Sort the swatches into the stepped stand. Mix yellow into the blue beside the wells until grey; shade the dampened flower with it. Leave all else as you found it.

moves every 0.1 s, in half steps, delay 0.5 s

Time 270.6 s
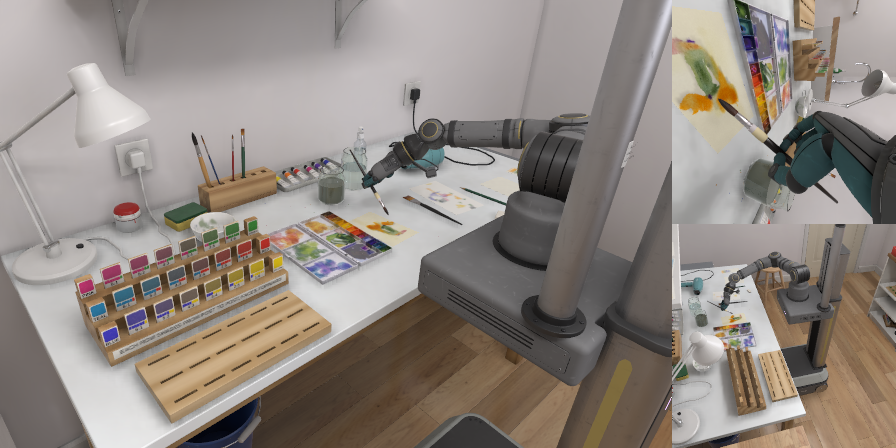C530 R523638542462578550422502438000t515529590i516546592m505537554e625584494

R435524462472512466500
R436526463472512466500
R439524466472512466500
R443526467473512467500
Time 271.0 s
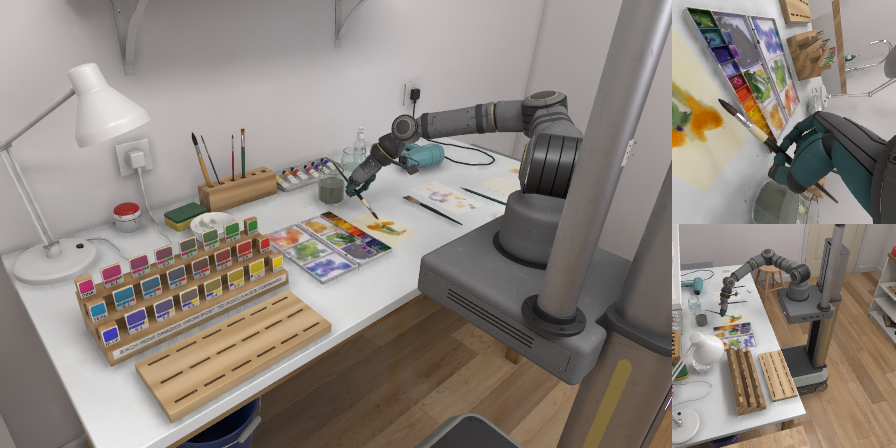C530 R513642536481590539419507442000t515529590i516546592m505537554e611575500

R452528472479510473500
R462536476485506481500
R475540486
R488544492e477536493
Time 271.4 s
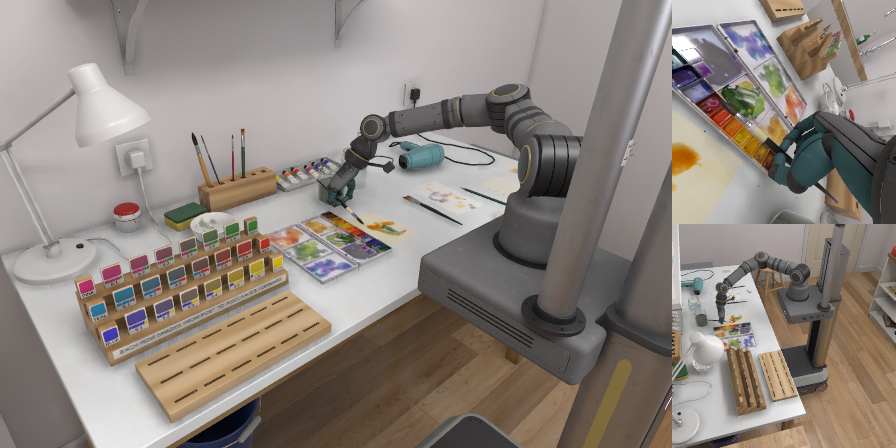C530 R503646530502597524417514446000t515529590i516546592m505537554e592573502

R497536497
R500528500
R500516500
hold
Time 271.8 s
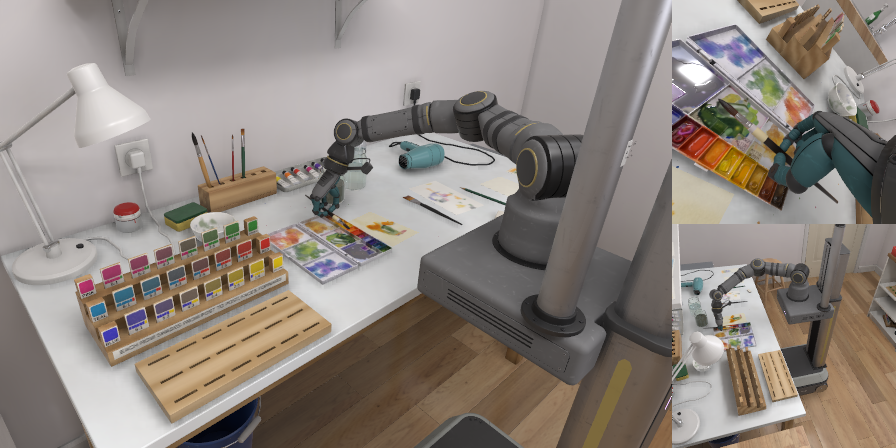C530 R496652525517598511417520448000t515529590i516546592m505537554e575577500

hold
hold
hold
R501498501499502499500t501502500i500498499
